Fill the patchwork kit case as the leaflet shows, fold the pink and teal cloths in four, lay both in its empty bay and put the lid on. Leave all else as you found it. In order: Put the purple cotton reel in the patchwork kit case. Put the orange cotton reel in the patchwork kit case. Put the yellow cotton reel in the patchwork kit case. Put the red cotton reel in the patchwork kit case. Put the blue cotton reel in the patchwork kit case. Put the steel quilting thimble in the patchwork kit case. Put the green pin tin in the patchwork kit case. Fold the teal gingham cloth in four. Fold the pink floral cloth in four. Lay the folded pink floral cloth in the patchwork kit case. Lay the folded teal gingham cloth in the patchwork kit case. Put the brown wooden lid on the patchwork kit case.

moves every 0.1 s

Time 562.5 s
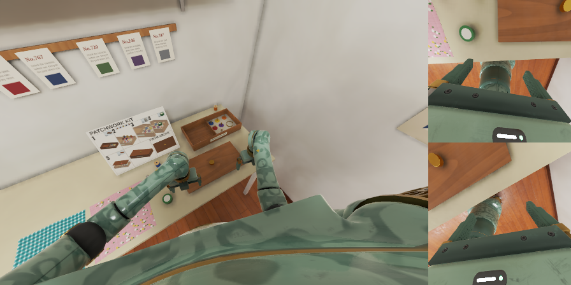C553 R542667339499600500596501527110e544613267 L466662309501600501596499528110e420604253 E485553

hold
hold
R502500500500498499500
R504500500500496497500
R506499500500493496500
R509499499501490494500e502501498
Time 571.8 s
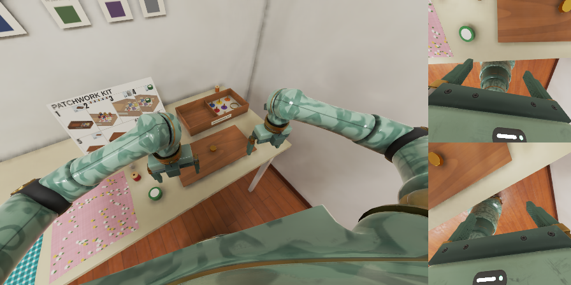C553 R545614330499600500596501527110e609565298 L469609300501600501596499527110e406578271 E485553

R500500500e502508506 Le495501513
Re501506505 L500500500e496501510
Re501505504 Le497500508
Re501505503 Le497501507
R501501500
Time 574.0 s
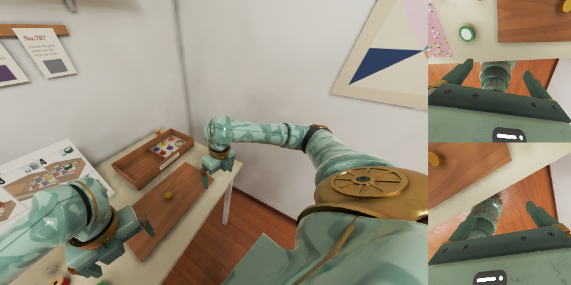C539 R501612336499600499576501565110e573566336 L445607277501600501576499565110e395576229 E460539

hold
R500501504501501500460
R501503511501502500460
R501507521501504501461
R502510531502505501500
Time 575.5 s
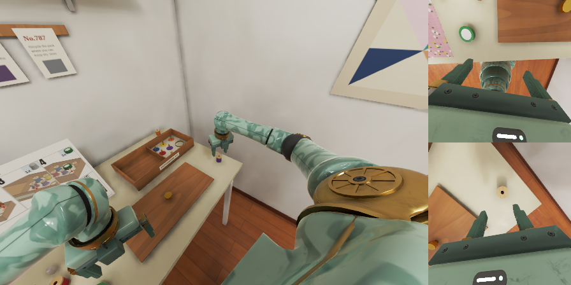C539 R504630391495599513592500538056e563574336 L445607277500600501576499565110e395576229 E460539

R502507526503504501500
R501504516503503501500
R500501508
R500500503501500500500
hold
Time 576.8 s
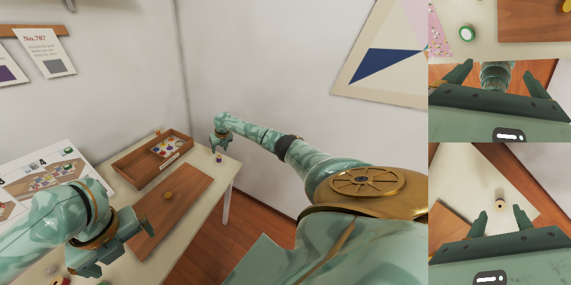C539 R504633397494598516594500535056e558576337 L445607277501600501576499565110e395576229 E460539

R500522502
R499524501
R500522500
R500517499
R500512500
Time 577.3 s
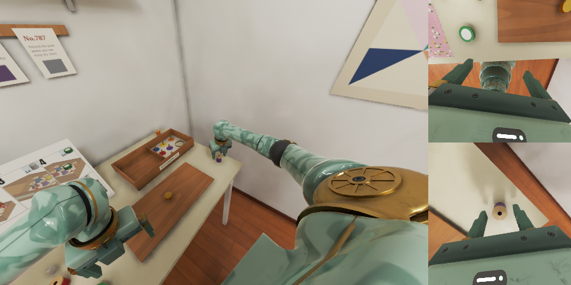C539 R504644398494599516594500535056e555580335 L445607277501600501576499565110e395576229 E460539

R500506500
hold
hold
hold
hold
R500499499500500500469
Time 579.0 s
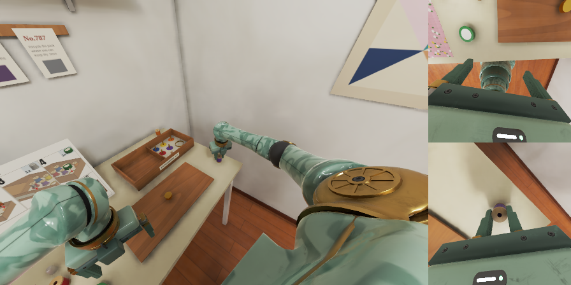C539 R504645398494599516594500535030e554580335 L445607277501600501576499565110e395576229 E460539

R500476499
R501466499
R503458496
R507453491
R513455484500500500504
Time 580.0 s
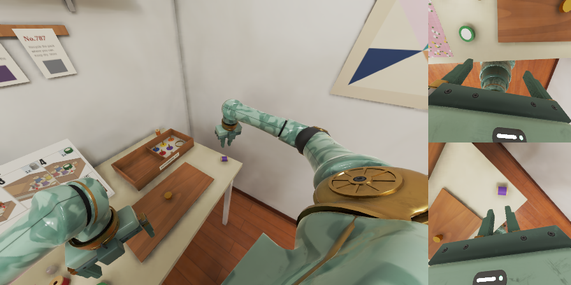C539 R512615389494598517594499535024e572568336 L445607277501600501576499565110e395577229 E460539

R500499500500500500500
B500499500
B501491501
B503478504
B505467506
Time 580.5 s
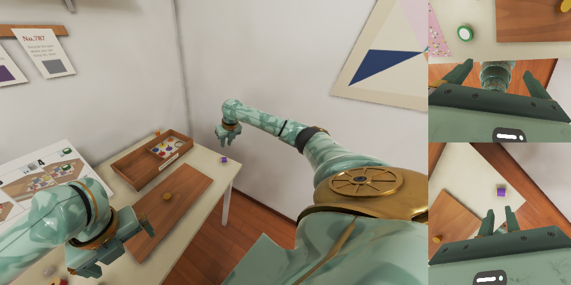C539 R512614390495598518594499535024e573568337 L445607277501600501576499565110e396577230 E460539

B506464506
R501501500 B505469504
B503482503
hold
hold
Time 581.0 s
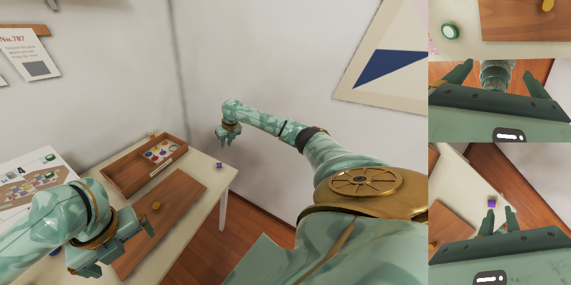C539 R511615389494598517594500535024e572568336 L445607277500600500576500565110e394576229 E460539

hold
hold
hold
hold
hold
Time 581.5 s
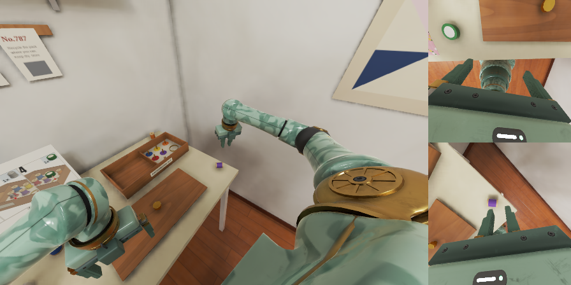C539 R512615389494598517594499535024e572568336 L445607277501600501576499565110e395576229 E460539

hold
hold
R500501500500498501531
R499502499501496501500
R499504499502493502500
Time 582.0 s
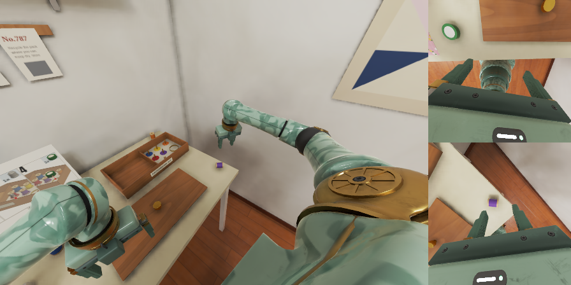C539 R511616389493598517593500538055e573568336 L445607277501600501576499565110e395576229 E460539

R498505499503489504500
R497507499503486505500
R497509499503484506500
R497509499504483506500
R496509499504483506500
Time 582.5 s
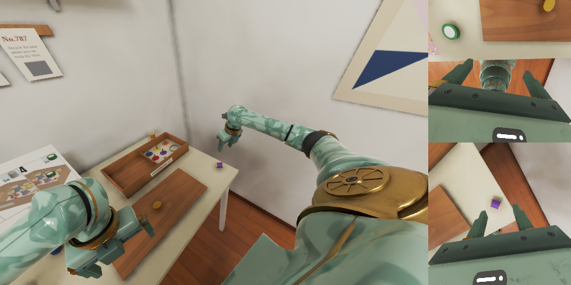C539 R510620389480596520580505560055e578569333 L445607277501600501576499565110e395576229 E460539

R496509498504483506500
R497509498504483506500
R497509498504483506500
R497508498503484506500
R496509498503484506500
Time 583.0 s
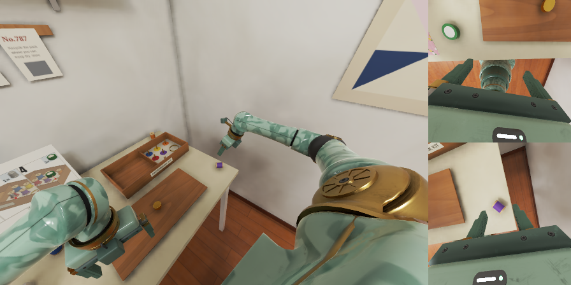C539 R508625388462591517555507583055e582572330 L445607277501600501576499565110e395576229 E460539

R496509498504483506500
R497509497504483506500
R497508497504483506500
R497509497504483506500
R497509497504483506500
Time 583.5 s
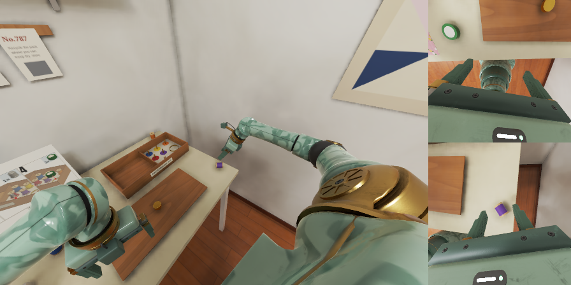C539 R506629387450586510529506595055e582575328 L445607277501600501576499565110e395576229 E460539

R497509497504483506500
R497508497503483506500
R497508497503485505500
R497506498503487504500
R498504498502491503500
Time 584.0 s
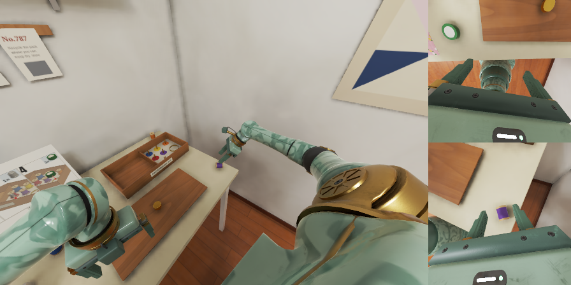C539 R505634386440580499501502600055e578580327 L445607277501600501576499565110e395576229 E460539

R499502499502494502500
R500501499501497501500
hold
hold
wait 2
R500505500
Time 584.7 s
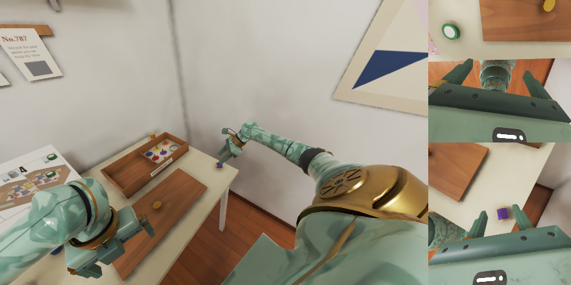C539 R504635386439579497495500600055e577581327 L445607277501600501576499565110e395576229 E460539

R499511500500499500500
R498518501
R497523501500499500500
R498523500500499500500
R499521500
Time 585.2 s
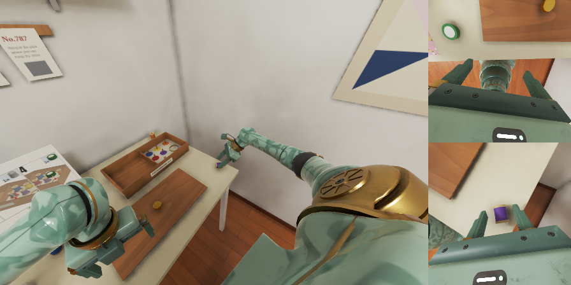C539 R503644386438579496494500600055e572586327 L445607277501600501576499565110e395576229 E460539

R500517500
R500514500
hold
R500502499
hold
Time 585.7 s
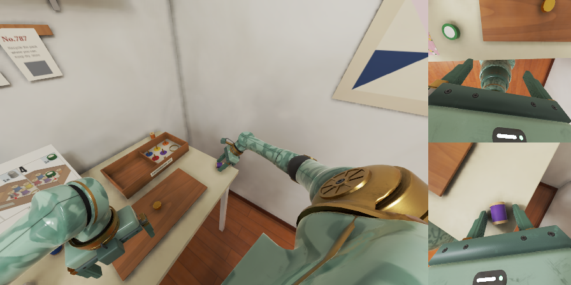C539 R503650386438579496494500600055e569588326 L445607277501600501576499565110e395576229 E460539

hold
R501500500500500500460
R501500500500500500460
R500500499500500500460
R500500499500500500490
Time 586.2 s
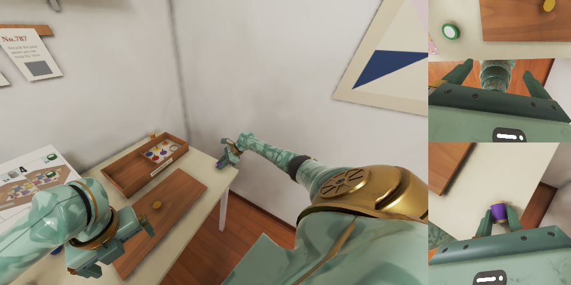C539 R503650386438579496494500600031e569588326 L445607277501600501576499565110e395576229 E460539

R500500499500500500490
R500500500500500500490
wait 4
R500494500
R500486500
R500473500
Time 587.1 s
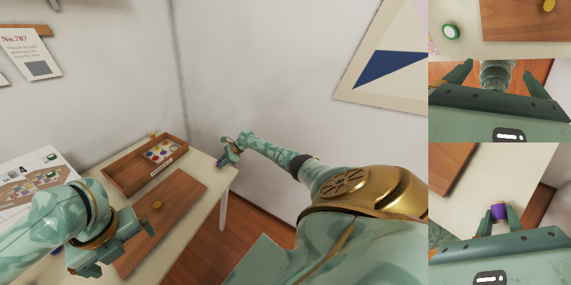C539 R503644386439579496494500600031e571586326 L445607277501600500576499565110e395576229 E460539

R500465499
R499466496
R498474493501499499500
R498485494503497496500
R500494497504495493500
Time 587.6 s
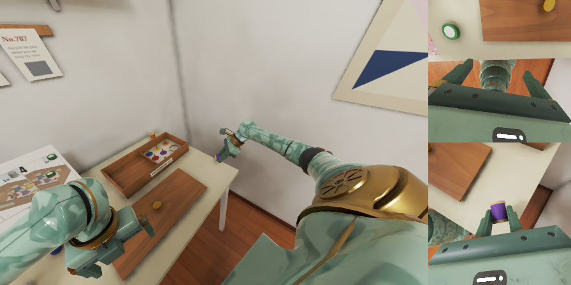C539 R503634384442581497491497600031e577581327 L445607277501600501576499565110e395576229 E460539

R502499498507494489500
R502499498509493487500
R502499497509492486500
R501499497509491486500
R502500498509491486500
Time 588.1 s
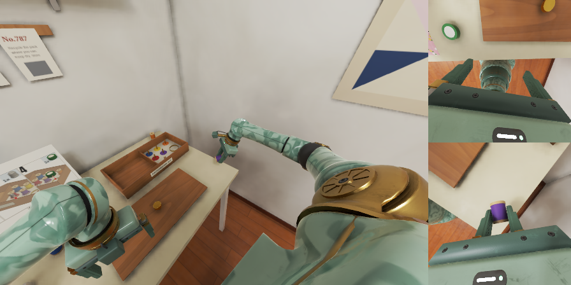C539 R504634383463593504475486596031e575578330 L445607277500600501576499565110e395576229 E460539

R502500498509492486500
R502500497509492486500
R501500496509491485500
R501500497509491486500
R501500497510492486500
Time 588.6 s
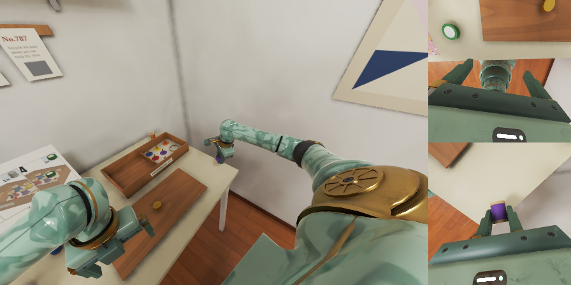C539 R505634381489598518455479587031e571577332 L445607277501600501576499565110e395576229 E460539

R501501497509492486500
R501501497509492486500
R501501497509492486500
R501501497510492486500
R500500497510491486500
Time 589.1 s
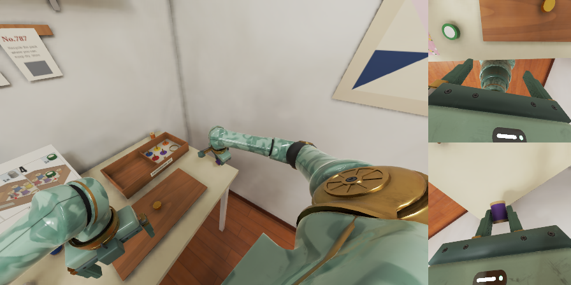C539 R505635380508594532439479576031e567579333 L445607277500600501576499565110e395576229 E460539

R500501497509491486500
R501500497509492485500
R501500497509492485500
R500500498510492486500
R500500498510492486500
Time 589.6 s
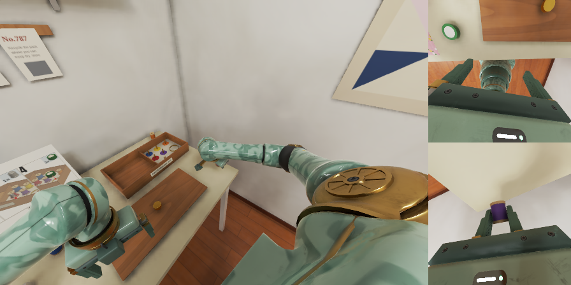C539 R505635379526581552422486561031e560583332 L445607277501600501576499565110e395576229 E460539

R500499498509492486500
R500499498509491486500
R500499499509492486500
R500500499509492487500
R500500498507494489500
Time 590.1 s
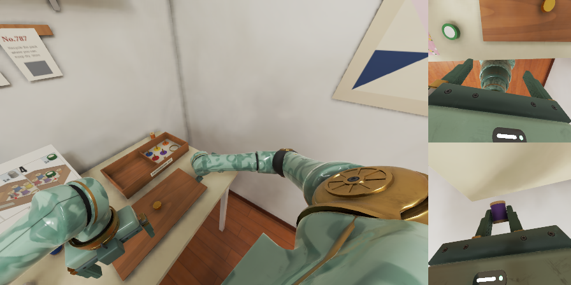C539 R505635379535566567413497549031e557586331 L445607277501600501576499565110e395576229 E460539

R499502497505495492500
R498512495
R498521494501499499500
R499523495
R499519498
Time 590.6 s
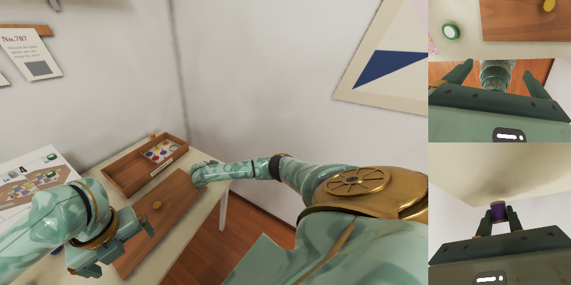C539 R505643377536562570411500546031e554589329 L445607277501600501576499565110e395576229 E460539

R500515499
R500511499
hold
R500501500
hold
hold
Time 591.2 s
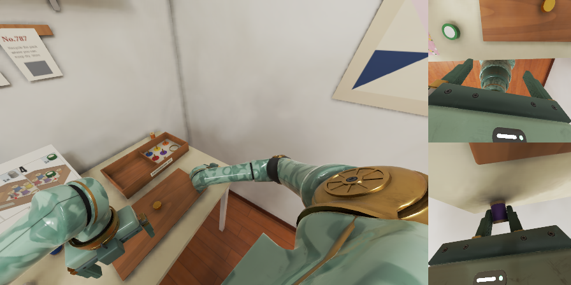C539 R504647377536562570411500546031e552591329 L445607277501600501576499565110e395576229 E460539

R500500500500500500525
hold
R500499499
R501499499
R501498500
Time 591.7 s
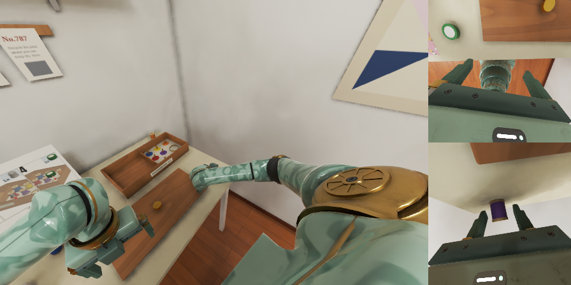C539 R505647377536562570411500546056e552591329 L445607277501600501576499565110e395576229 E460539

R500494500
R500486500
R500474500
R501465501
R502469502500501500500
